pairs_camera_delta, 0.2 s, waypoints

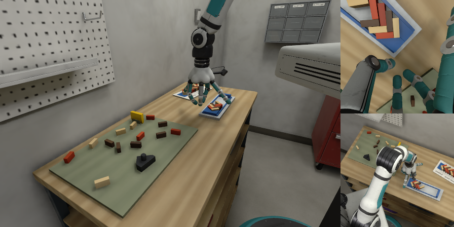R 129 -54 790, 3 89 45, -69 35 -64, 22, tips 0 -20 147, 112 -37 130, 12 15 147, -11 15 147, -113 -37 129. Base. Camera 1207, -3 -89 -45

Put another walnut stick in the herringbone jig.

position x=-47 y=+21 z=-40 rotation rx=-1.2 ry=-14.9 rz=-7.1 grip=+1 thumb thumb_x=+0 thumb_y=+0 thumb_z=+0 index index_x=+1 index_y=-1 index_z=-1 middle middle_x=+0 middle_y=+0 middle_z=+0 ring ring_x=+0 ring_y=+0 ring_z=+0 little little_x=+1 little_y=+1 little_z=+0 | base forward=+0 left=+0 turn_left=+0.0
